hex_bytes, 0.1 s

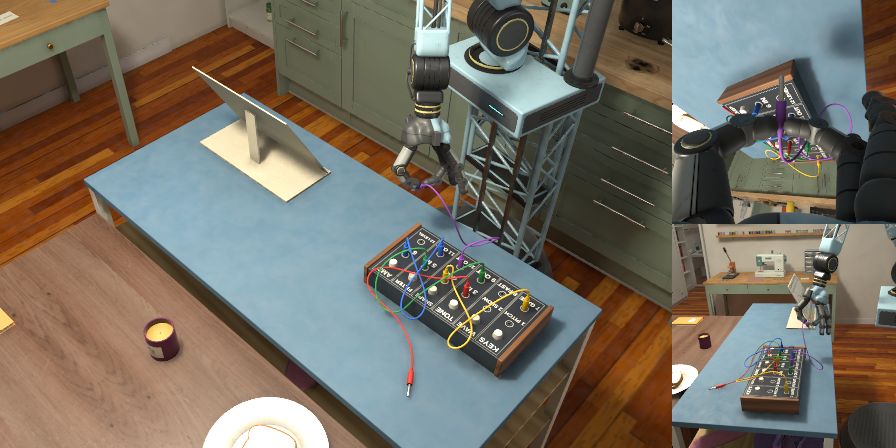R 205 1145 1288, -2 93 -37, 95 12 27, 5, tips 0 -19 158, 30 98 175, 0 10 160, -30 94 176. Base. Camera 1325, 0 70 71, 100 0 0

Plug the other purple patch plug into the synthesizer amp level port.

7A47E57F97E9785800FFF800800800800800800800800800800800800800800800
